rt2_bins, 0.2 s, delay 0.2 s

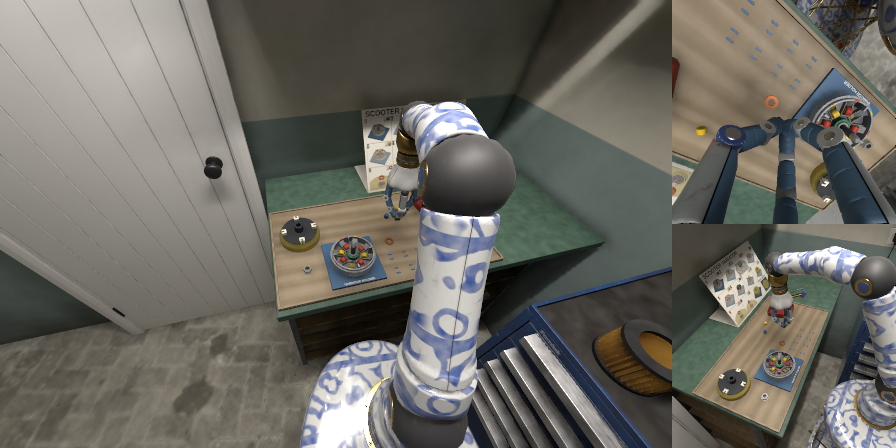R 498 -106 150, -15 3 -99, -22 97 6, 0, tips 0 -9 146, 4 2 145, -6 8 147. Base. Head -8 47. Camera 19 139 645, 68 -10 -73, -14 -99 0

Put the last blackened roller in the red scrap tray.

0 145 97 121 126 119 128 255 128 128 128 128 128 128 128 128 128 128 128 128 128 128
